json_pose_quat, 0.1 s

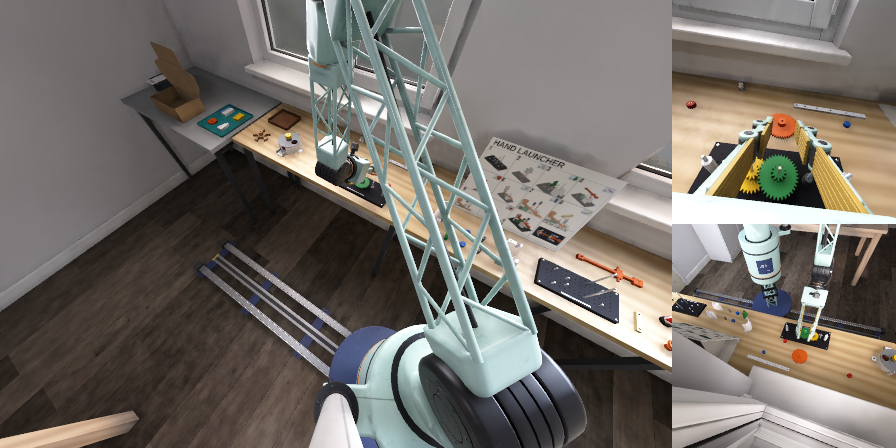R 822 104 100, 70 -44 -56, -52 -85 1, 44. Base. Camera 50 213 804, 54 3 -84, 5 -100 0
{"arm": {"position": [0.822, 0.104, 0.100], "rotation": [0.131, 0.851, -0.239, 0.448], "gripper": 0.044}, "base": [0.000, 0.000, 0.000]}

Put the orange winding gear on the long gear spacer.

{"arm": {"position": [0.852, 0.087, 0.091], "rotation": [0.126, 0.852, -0.237, 0.450]}}
